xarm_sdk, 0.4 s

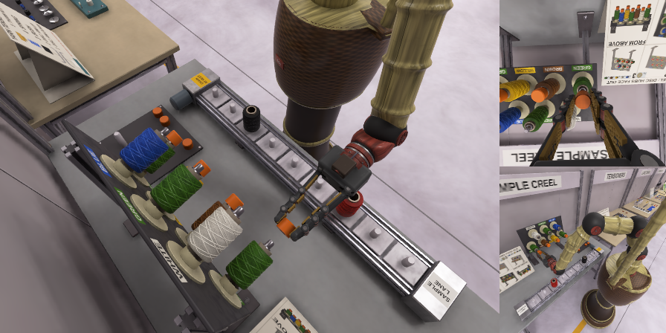R 478 579 277, 93 30 -21, -30 95 0, 31. Base. Camera 617 723 820, -19 -47 -86, -91 41 -2
arm.set_servo_cartesian([478.5, 578.7, 277.2, 179.0, 78.0, -163.4])
arm.set_gripper_position(202)
base.move(0.0, 0.0, 0.0)

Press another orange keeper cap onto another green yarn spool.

arm.set_servo_cartesian([506.1, 587.9, 270.7, 179.0, 78.0, -163.4])
arm.set_gripper_position(118)
